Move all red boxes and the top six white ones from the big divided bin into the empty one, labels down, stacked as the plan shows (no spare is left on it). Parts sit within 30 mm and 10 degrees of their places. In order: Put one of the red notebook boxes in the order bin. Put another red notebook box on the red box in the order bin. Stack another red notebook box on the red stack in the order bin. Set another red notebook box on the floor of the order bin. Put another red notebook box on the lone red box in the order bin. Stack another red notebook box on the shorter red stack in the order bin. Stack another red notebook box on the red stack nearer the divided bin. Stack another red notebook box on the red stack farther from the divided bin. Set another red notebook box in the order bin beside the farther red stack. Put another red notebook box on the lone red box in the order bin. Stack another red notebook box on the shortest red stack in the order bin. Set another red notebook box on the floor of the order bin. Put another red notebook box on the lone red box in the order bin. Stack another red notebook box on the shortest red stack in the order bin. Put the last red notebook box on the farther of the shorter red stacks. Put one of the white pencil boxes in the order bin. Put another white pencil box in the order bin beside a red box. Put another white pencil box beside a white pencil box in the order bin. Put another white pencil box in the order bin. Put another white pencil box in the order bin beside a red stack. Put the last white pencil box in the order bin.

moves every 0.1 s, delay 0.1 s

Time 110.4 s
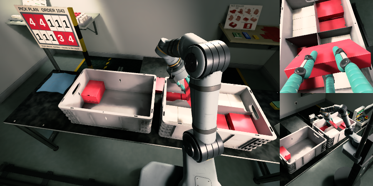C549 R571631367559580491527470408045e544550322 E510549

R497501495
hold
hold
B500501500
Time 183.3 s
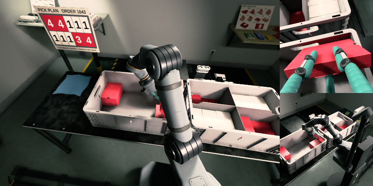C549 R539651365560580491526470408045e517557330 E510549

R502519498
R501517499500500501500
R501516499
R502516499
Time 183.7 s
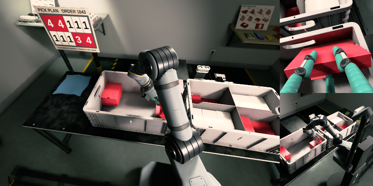C549 R540660364559580491526471408045e516561333 E510549

R502515499
R501509499
R500503500
hold
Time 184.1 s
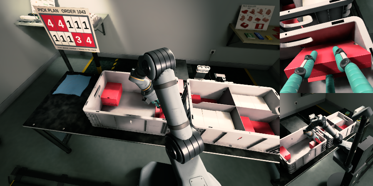C549 R541666364559580491526471408045e515563336 E510549

R500499500
hold
hold
R500500500500500501540
R499501500500500501540
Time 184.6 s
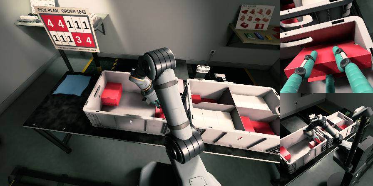C549 R541666364558581491526471408045e515563336 E510549

R499501500500500501540
R499501500500500501540
R499501500500500501540
R499501500500500501540
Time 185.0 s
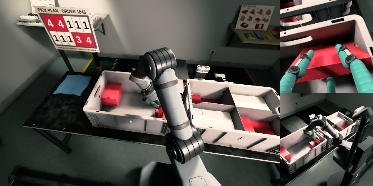C549 R540667364557582491527471408067e516563336 E510549

R499501500500500502540
R499502500500500502540
R500504501501500503535
R499507501501500504500
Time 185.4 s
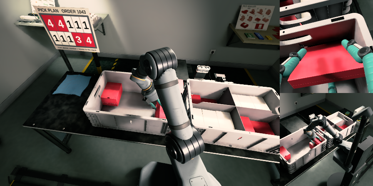C549 R540668364555583491528472408102e516563336 E510549

R499511500501500505500
R499514499500501506500
R501517499500500506500
R502519500501500505500
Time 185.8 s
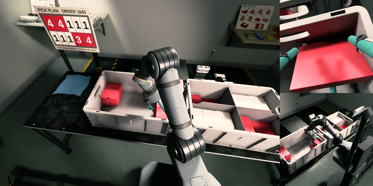C549 R539672364550586492529475408128e518563337 E510549

R503520499501500503500
R504519499500500502500
R501512500
R498504501
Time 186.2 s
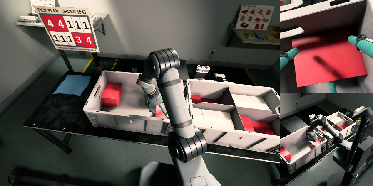C549 R541681364546589493530477408128e520566340 E510549

R495500501
R494499500
R491499501
R489498502
